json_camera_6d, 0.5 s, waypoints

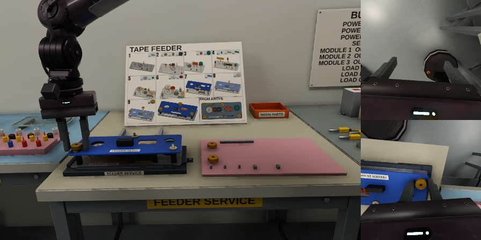R -241 57 626, 4 95 31, -99 8 -13, 32. L -423 74 307, 4 95 31, 65 -26 71, 110. Base. Camera 307, -4 -95 -31
{"right": {"position": [-0.241, 0.057, 0.626], "rotation": [0.146, 0.301, -0.942, -0.989, 0.081, -0.127], "gripper": 0.032}, "left": {"position": [-0.423, 0.074, 0.307], "rotation": [-0.756, -0.175, 0.631, 0.654, -0.261, 0.710], "gripper": 0.110}, "base": [0.000, 0.000, 0.000]}

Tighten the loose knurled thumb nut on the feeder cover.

{"right": {"position": [-0.242, 0.057, 0.626], "rotation": [0.926, 0.086, -0.368, -0.376, 0.305, -0.875], "gripper": 0.032}, "left": {"position": [-0.423, 0.074, 0.307], "rotation": [-0.756, -0.176, 0.631, 0.654, -0.261, 0.710], "gripper": 0.110}, "base": [0.000, 0.000, 0.000]}
